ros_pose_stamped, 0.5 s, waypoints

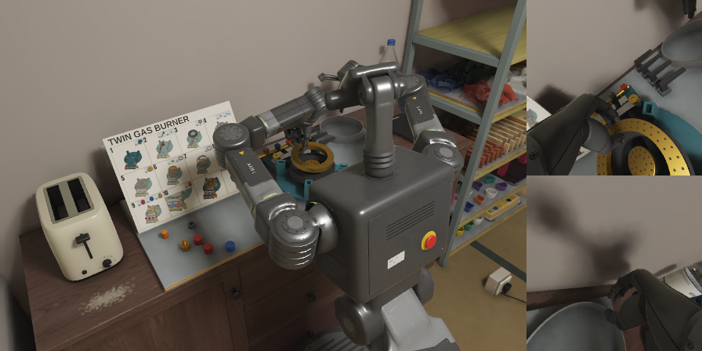R 713 -488 86, 0 0 -100, 77 -64 0, 18, tips 15 30 124, 23 63 126, 6 63 125, -10 40 66, -21 40 59. L 509 -127 134, -5 1 -100, -100 0 5, 14, tips 16 -30 125, 23 -60 125, 6 -60 124, -10 -43 56, -22 -42 51. Base. Camera -426 557 847, 71 -40 -59, -53 -85 -5
right_pose: {position: {x: 0.7133, y: -0.4879, z: 0.0857}, orientation: {x: -0.904, y: -0.427, z: -0.002, w: 0.000}}
right_gripper: {position: 0.0179}
right_thumb: {thumb_x: 0.0147, thumb_y: 0.0299, thumb_z: 0.1243}
right_index: {index_x: 0.0233, index_y: 0.0627, index_z: 0.1257}
right_middle: {middle_x: 0.0065, middle_y: 0.0629, middle_z: 0.1253}
right_ring: {ring_x: -0.0099, ring_y: 0.0401, ring_z: 0.0664}
right_little: {little_x: -0.0212, little_y: 0.0396, little_z: 0.0592}
left_pose: {position: {x: 0.5091, y: -0.1274, z: 0.1340}, orientation: {x: 0.708, y: -0.706, z: -0.020, w: 0.013}}
left_gripper: {position: 0.0145}
left_thumb: {thumb_x: 0.0158, thumb_y: -0.0301, thumb_z: 0.1247}
left_index: {index_x: 0.0232, index_y: -0.0596, index_z: 0.1246}
left_middle: {middle_x: 0.0062, middle_y: -0.0595, middle_z: 0.1240}
left_ring: {ring_x: -0.0102, ring_y: -0.0430, ring_z: 0.0556}
left_little: {little_x: -0.0219, little_y: -0.0415, little_z: 0.0507}
base: {forward: 0.0000, left: 0.0000, turn_left: 0.000}

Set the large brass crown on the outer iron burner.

right_pose: {position: {x: 0.7134, y: -0.4880, z: 0.0858}, orientation: {x: -0.904, y: -0.427, z: -0.002, w: 0.000}}
right_gripper: {position: 0.0177}
right_thumb: {thumb_x: 0.0149, thumb_y: 0.0296, thumb_z: 0.1242}
right_index: {index_x: 0.0233, index_y: 0.0628, index_z: 0.1257}
right_middle: {middle_x: 0.0065, middle_y: 0.0631, middle_z: 0.1254}
right_ring: {ring_x: -0.0100, ring_y: 0.0395, ring_z: 0.0658}
right_little: {little_x: -0.0217, little_y: 0.0395, little_z: 0.0584}
left_pose: {position: {x: 0.5130, y: -0.1274, z: 0.1262}, orientation: {x: 0.708, y: -0.706, z: -0.022, w: 0.016}}
left_gripper: {position: 0.0002}
left_thumb: {thumb_x: 0.0178, thumb_y: -0.0661, thumb_z: 0.1077}
left_index: {index_x: 0.0217, index_y: -0.0464, index_z: 0.1196}
left_middle: {middle_x: 0.0056, middle_y: -0.0495, middle_z: 0.1199}
left_ring: {ring_x: -0.0103, ring_y: -0.0432, ring_z: 0.0551}
left_little: {little_x: -0.0215, little_y: -0.0415, little_z: 0.0507}
base: {forward: -0.0001, left: 0.0000, turn_left: 0.000}
